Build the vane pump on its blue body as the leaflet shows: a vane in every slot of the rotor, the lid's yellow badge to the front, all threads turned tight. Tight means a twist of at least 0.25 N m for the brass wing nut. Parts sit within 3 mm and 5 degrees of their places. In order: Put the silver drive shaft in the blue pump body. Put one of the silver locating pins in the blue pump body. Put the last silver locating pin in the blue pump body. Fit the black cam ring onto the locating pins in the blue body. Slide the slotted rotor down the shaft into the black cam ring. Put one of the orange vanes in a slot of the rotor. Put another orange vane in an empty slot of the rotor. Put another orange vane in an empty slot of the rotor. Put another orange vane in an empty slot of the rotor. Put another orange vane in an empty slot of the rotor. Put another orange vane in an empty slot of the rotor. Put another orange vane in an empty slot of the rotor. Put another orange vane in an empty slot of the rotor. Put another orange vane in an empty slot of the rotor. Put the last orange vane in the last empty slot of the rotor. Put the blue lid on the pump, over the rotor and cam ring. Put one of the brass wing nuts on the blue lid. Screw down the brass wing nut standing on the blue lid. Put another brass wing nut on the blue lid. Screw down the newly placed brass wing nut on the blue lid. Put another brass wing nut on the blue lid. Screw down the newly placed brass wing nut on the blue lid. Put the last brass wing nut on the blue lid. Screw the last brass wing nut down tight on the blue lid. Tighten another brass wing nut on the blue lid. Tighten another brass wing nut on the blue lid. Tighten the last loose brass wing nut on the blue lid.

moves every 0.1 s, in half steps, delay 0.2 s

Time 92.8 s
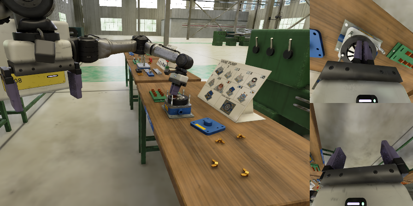C521 R450533338500600500428500430094e374499313 L528580497470594483452500587004e479520554

L502510501
L502508501
hold
hold
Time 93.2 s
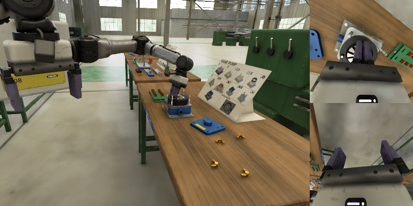C521 R450533338500600500428500430094e374499313 L528583497470594483451500587004e479521554

hold
L502500501500500500510
L502500501500500500509
hold
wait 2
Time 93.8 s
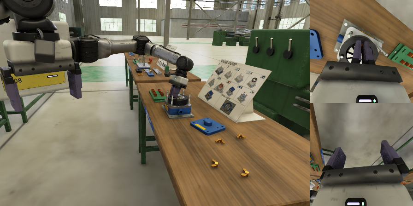C521 R450533338500600500428500430094e374499313 L528583497470594483451500587012e480521554

hold
hold
hold
L499480502
L498462504e492504507
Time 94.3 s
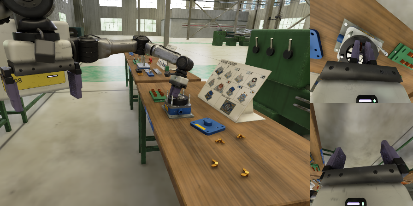C521 R450533338500600500428500430094e374499313 L529583497470594483452500587013e480521554

L497464516500502500500e483504512
L492480534500506500500
L486492560500510500500
L480498582500512500500
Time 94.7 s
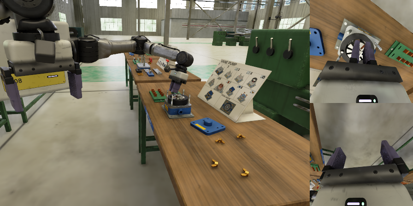C521 R450533338500600500428500430094e374499313 L528576500470594484453500588013e478521555

L477500598500514500500
L476500604500516500500e442498532
L477502607500516500500
L477508607500516500500
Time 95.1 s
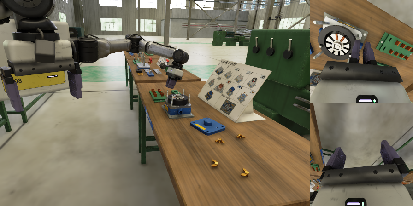C521 R450533338500600500428500430094e374499313 L524576518469594487461500592013e468519561

L474524608502516501500
L475540606502516501500
L479556594501516498500e475510510
L484566579501512498500
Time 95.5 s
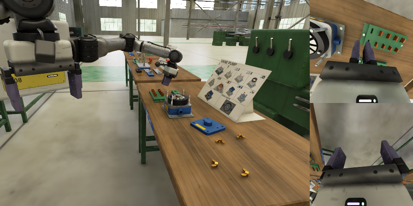C521 R450533338500600500428500430094e374499313 L518580541467594490473500596013e457518566

L487568554500508500500
L493562532500506500500
L498546513
L501528503
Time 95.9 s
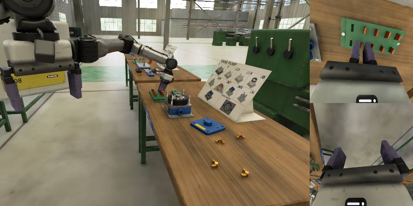C521 R450533338500600500428500430094e374499313 L515594556466594493481501598013e454521567

L501512498
hold
L500500500
hold
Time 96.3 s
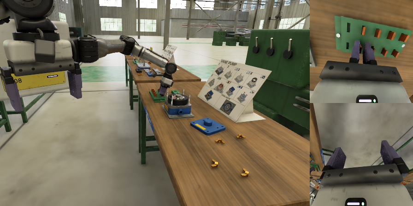C521 R450533338500600500428500430094e374499313 L515599557466594493482501598013e456522567

L500500500500500500487
hold
hold
hold
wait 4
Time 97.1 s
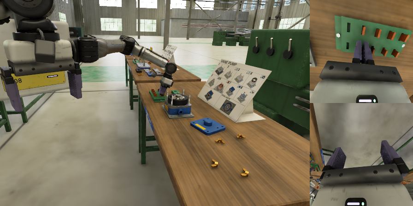C521 R450533338500600500428500430094e374499313 L515599557467594493482501598004e456522567

L500488500
L500472500
L501448494500496500500
L505428480500490500500e487488505
L512416452500480500500e495490502
